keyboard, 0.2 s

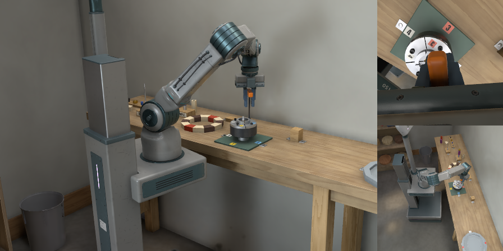R 222 574 1939, -1 100 0, 100 1 4, 17. Base. Camera 720, -1 32 95, 100 4 0

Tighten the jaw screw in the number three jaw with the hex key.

> d1 e23 x17
